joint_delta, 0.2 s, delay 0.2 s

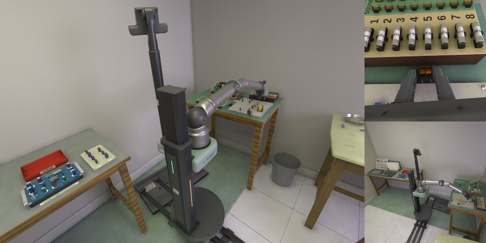R joints 2 73 -16 35 38 31 150, 919 -81 25, 70 4 -71, 6 -100 0, 28. Torso joints 465. Base. Camera -602 -510 607, 63 61 -47, 66 -75 -8

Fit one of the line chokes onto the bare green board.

R498514494489498496509500 B500500500
